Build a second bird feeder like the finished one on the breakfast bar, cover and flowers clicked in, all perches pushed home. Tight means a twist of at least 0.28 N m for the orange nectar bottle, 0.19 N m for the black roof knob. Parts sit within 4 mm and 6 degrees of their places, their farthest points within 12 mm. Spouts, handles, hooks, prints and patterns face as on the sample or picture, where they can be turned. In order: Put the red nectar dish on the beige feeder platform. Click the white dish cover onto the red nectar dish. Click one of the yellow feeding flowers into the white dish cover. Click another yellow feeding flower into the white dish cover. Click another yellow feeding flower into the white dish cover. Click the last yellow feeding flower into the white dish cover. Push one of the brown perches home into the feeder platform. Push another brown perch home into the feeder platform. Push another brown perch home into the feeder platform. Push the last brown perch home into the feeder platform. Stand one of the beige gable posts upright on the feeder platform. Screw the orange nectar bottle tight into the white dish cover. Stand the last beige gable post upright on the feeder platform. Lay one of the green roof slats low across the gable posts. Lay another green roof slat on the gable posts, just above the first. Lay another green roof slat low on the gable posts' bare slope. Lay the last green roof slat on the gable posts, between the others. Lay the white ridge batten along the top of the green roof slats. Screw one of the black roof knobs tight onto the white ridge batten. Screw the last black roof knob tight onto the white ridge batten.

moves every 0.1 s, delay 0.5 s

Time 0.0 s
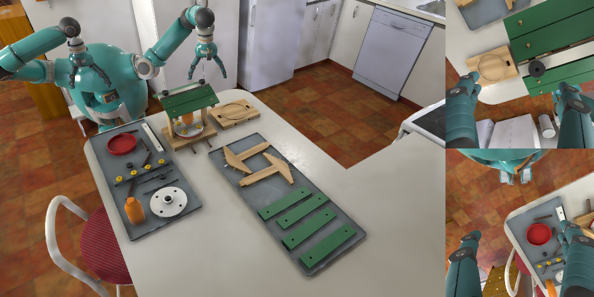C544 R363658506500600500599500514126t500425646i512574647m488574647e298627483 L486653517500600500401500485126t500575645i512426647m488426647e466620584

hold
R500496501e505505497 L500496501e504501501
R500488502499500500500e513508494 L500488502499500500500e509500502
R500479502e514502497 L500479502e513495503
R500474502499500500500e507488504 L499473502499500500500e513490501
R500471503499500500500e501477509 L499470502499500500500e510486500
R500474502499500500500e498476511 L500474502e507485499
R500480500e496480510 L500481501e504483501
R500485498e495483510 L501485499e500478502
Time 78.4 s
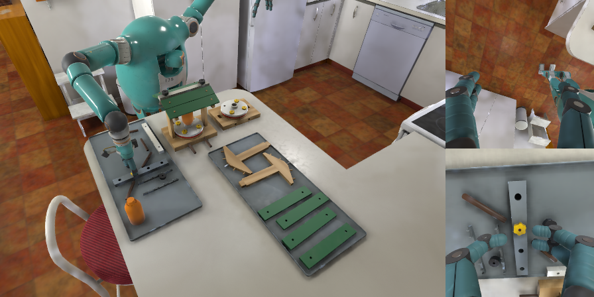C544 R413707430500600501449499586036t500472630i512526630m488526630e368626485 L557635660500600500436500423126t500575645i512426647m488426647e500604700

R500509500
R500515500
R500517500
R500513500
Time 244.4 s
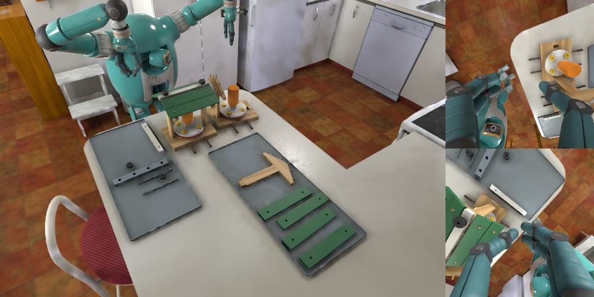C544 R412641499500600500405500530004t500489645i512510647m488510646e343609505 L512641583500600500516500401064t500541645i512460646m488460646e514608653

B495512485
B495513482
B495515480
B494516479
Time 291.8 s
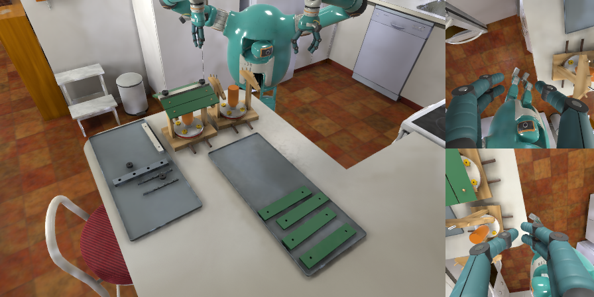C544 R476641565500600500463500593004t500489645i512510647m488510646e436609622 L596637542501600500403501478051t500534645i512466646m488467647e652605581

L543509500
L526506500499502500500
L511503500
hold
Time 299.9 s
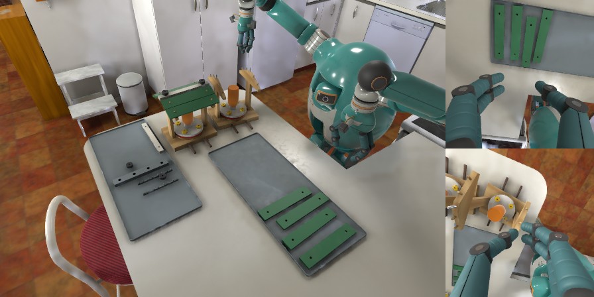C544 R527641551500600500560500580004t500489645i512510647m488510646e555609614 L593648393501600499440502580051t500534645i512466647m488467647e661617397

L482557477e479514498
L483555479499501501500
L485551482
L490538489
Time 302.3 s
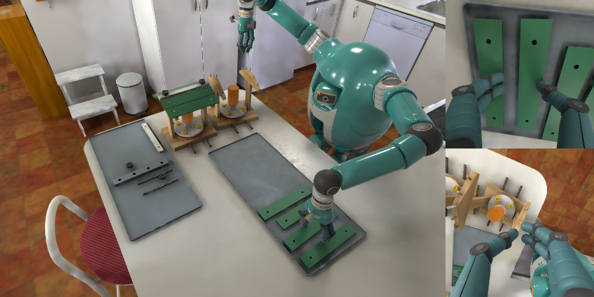C544 R527641551500600500560500580004t500489645i512510647m488510646e555609614 L578712365504600494443507582052t500535645i512466647m488467647e644636393

hold
hold
hold
L500502501500499501500
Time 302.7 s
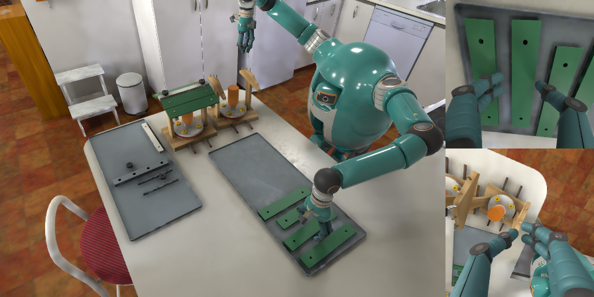C544 R527641551500600500560500580004t500489645i512510647m488510646e555609614 L576711368501600498443502582051t500535646i512466647m488467647e644636393

L499505501
L500509501
L499511501500499500500
L500509501
L500505500
L500504500
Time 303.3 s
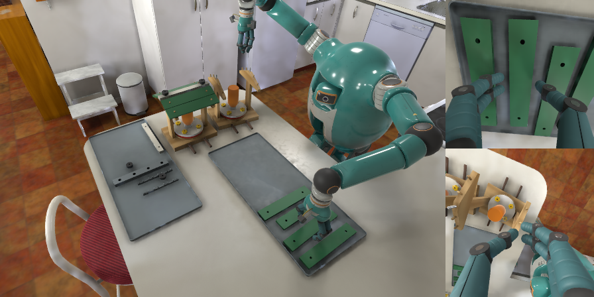C544 R527641551500600500560500580004t500489645i512510647m488510646e555609614 L576711369501600499442501582051t500535646i512466647m488467647e644636393

hold
Lt500501500
hold
Lt500496500i500504500m500504500
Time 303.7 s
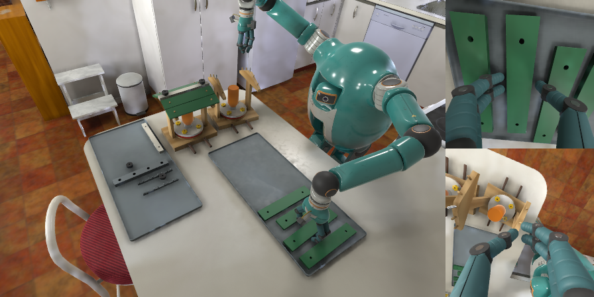C544 R527641551500600500560500580004t500489645i512510647m488510646e555609614 L575714369500600499441501581051t500534646i512466647m488467647e643637393

Lt500495500i500505500m500505500
L501504499501500499500
L501504499t500495500i500505500m500505500
Lt500495500i500505500m500505500
Lt500495500m500505500
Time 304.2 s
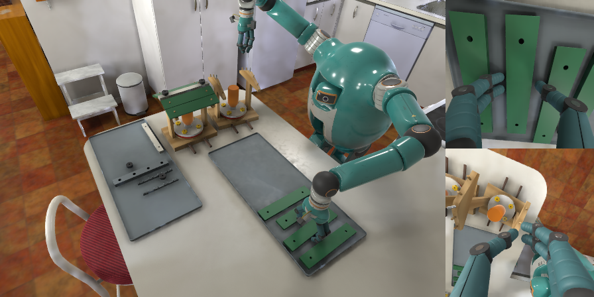C544 R527641551500600500560500580004t500489645i512510647m488510646e555609614 L575715369500600499441501581050t500534646i512466646m488466646e643638393

Lt500499500i500501500m500501500
Lt500496499i500502500m500502500
Lt500492498i500505499m500504499
Lm500505499
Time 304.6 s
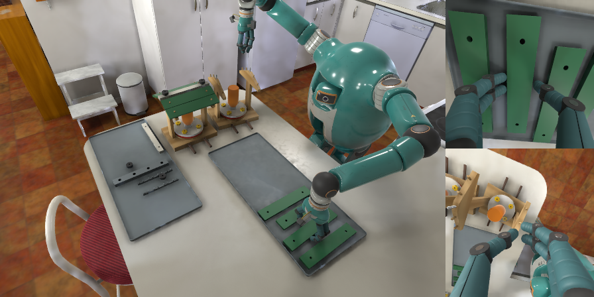C544 R527641551500600500560500580004t500489645i512510647m488510646e555609614 L575715369500600500441500581043t500531646i512471646m488471646e643638393

Re503494501 Lt500491498i500506499m500506499
Re507488501
Re510485501 Le499500500
Re510485499
Re509486498
Re510486499
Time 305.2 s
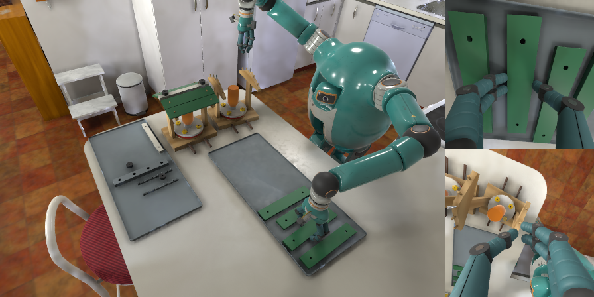C544 R527641551500600500560500580004t500489645i512510647m488510646e555609614 L575715369500600500441500581039t500529645i512472646m488472646e643638393

Re512485500
R500501500e510486497
R496498499499502502500e508491500 L500500500
R489494496496505505500 L500494501
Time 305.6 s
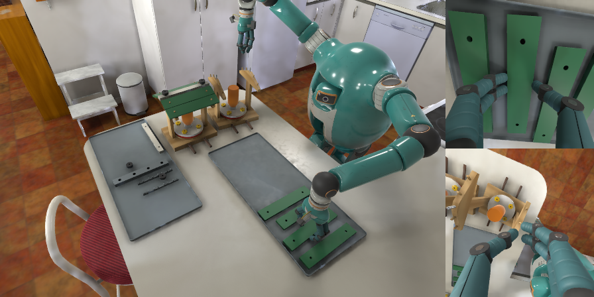C544 R527641551500600500560500580004t500489645i512510647m488510646e559604615 L575715369500600500441500581039t500528645i512473646m488472646e643638393

R477488492492510511500 L497484509501501501500
R463484488487516519500 L492475521502501502500
R454479485482519525500 L487472534503501502500
R451475484480519527500e506499508 L483475546504502501500
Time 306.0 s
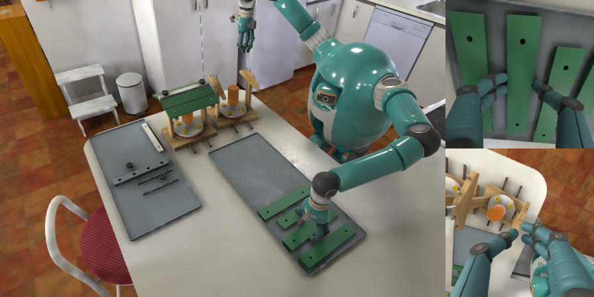C544 R527641551500600500560500580004t500489645i512510647m488510646e564598614 L575715369501600500441500581039t500528645i512473646m488472646e643638393

R451470485479518527500e506499508 L479478554505503502500
R453462486477516527500e505501508 L478479558505503502500
R457456487475512527500e504503509 L479479559505503502500
R463452488475509527500e503504509 L479479558505503502500
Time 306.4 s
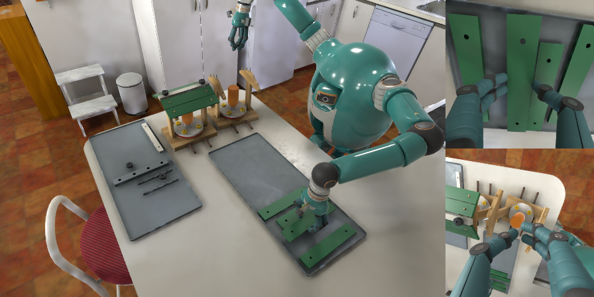C544 R514635547478597487571525566004t500489645i512510647m488510646e565597615 L573707375499600502442498582039t500528645i512472646m488472647e644635393

R472443488475505528500e504504510 L478476557505503502500
R480442488476501527500e502505509 L479479558505503502500e477490511
R488441487477496526500e501507509 L480480558506503502500e476491512
R499437487477491526500e501508510 L478477558505503503500e475490514
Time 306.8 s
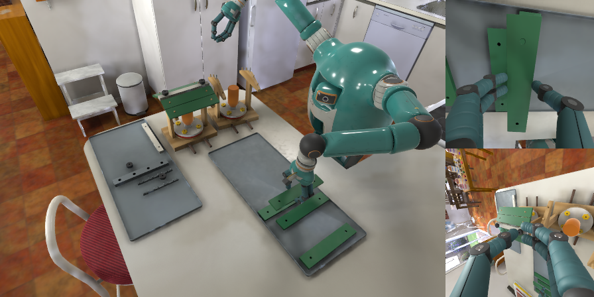C544 R493620540439573470565568533004t500489645i512510647m488510646e567597618 L564697399496600508446491583039t500528645i512472646m488472647e641631395

R510444485480486525500e499511511 L479480558505503502500e472493516
R522447483483481524500 L479478559505504502500e471493518
R534455482488476521500 L478477558505503503500e471492521
R542470481494472518500 L479480558505503503500e470493523
